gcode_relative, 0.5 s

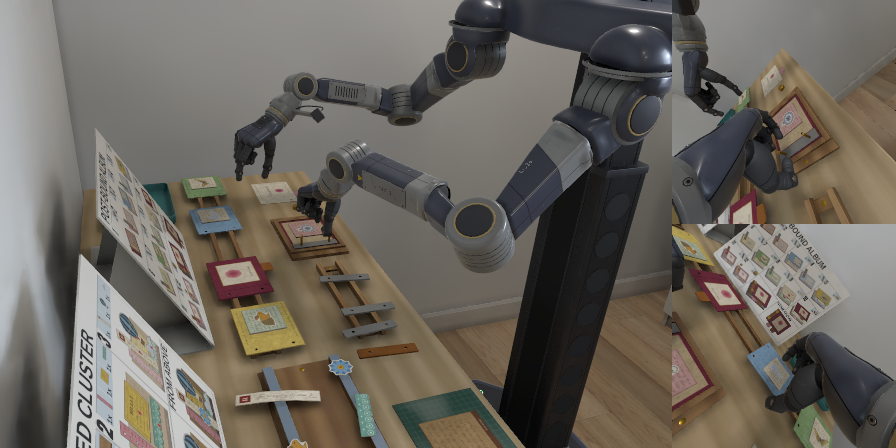R 545 -360 119, 20 0 -98, 88 44 18, 42, tips 15 5 125, 16 82 126, 6 43 73, -10 40 65, -21 39 59. L 441 -162 59, 13 -6 -99, 1 100 -6, 19, tips 17 -23 106, 17 -71 108, 6 -44 73, -10 -40 64, -21 -40 57. Base. Camera 815 923 639, -32 -84 -44, -94 33 4

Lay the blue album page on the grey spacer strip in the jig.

T1 G91 G1 X41.6 Y1.1 Z-22.3 A2.3 B-10.3 C-15.4 S45.8
T1 M100 (thumb) 0.0 -2.9 -0.7
T1 M100 (index) -0.2 5.8 -0.2
T1 M100 (middle) 0.0 0.2 0.9
T1 M100 (ring) -0.1 0.0 1.0
T2 G91 G1 X-9.5 Y82.7 Z2.2 A-5.6 B-16.3 C-4.7 S20.2
T2 M100 (middle) 0.0 0.1 1.1
T2 M100 (ring) 0.1 0.1 1.4
T2 M100 (little) -0.2 0.6 1.0
